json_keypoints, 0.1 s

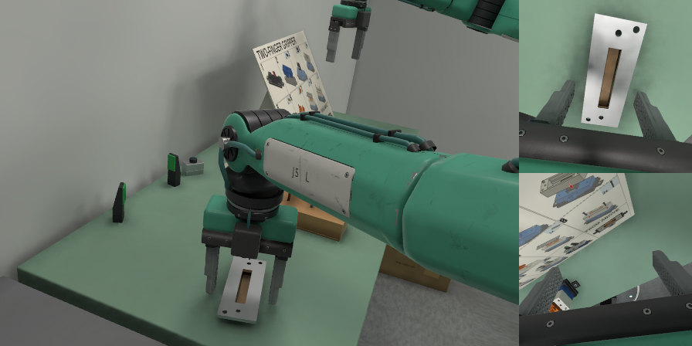R 658 -125 1029, 0 0 -100, 0 -100 0, 110. L 343 544 826, 0 0 -100, -81 -58 0, 72. Camera 27 927 1217, 58 -71 -41, -74 -67 12
{"right": {"points": [659.0, -125.0, 1149.0, 658.4, -60.0, 1029.0, 658.5, -190.0, 1029.0]}, "left": {"points": [343.5, 543.9, 946.0, 305.8, 516.9, 826.0, 380.9, 570.5, 825.9]}}

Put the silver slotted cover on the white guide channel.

{"right": {"points": [658.7, -125.2, 1149.1, 658.1, -60.2, 1029.1, 658.2, -190.2, 1029.1]}, "left": {"points": [342.5, 543.9, 944.2, 304.9, 517.0, 824.2, 380.0, 570.6, 824.2]}}
